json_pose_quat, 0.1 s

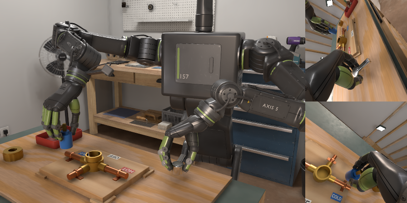R 522 -250 121, 0 0 -100, 98 -21 0, 28, tips 15 25 124, 21 68 126, 4 68 126, -13 62 121, -28 63 109. L 454 51 52, 33 3 -94, -10 100 0, 25, tips 16 -28 124, 21 -68 125, 4 -67 125, -12 -63 122, -28 -65 109. Base. Camera 1094 258 405, -89 -39 -26, -40 92 -1
{"right": {"position": [0.522, -0.250, 0.121], "rotation": [0.001, 0.778, 0.628, 0.000], "gripper": 0.028, "thumb": [0.015, 0.025, 0.124], "index": [0.021, 0.068, 0.126], "middle": [0.004, 0.068, 0.126], "ring": [-0.013, 0.062, 0.121], "little": [-0.028, 0.063, 0.109]}, "left": {"position": [0.454, 0.051, 0.052], "rotation": [0.168, -0.047, 0.985, 0.008], "gripper": 0.025, "thumb": [0.016, -0.028, 0.124], "index": [0.021, -0.068, 0.125], "middle": [0.004, -0.067, 0.125], "ring": [-0.012, -0.063, 0.122], "little": [-0.028, -0.065, 0.109]}, "base": [0.000, 0.000, 0.000]}

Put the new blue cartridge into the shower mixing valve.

{"right": {"position": [0.518, -0.217, 0.125], "rotation": [0.001, 0.654, 0.756, 0.000], "gripper": 0.013, "thumb": [0.017, 0.044, 0.119], "index": [0.020, 0.056, 0.123], "middle": [0.005, 0.061, 0.124], "little": [-0.027, 0.064, 0.109]}, "left": {"gripper": 0.010, "thumb": [0.017, -0.045, 0.119], "index": [0.020, -0.056, 0.121], "middle": [0.005, -0.062, 0.124]}}
